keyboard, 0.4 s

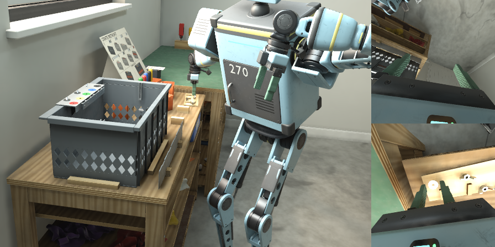R 88 677 2305, 1 100 0, -5 0 -100, 34. L 251 320 1148, -20 98 -2, 9 0 -100, 110. Base. Camera 703, 2 36 93, 100 -5 0

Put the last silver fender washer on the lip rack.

R> f3 j1
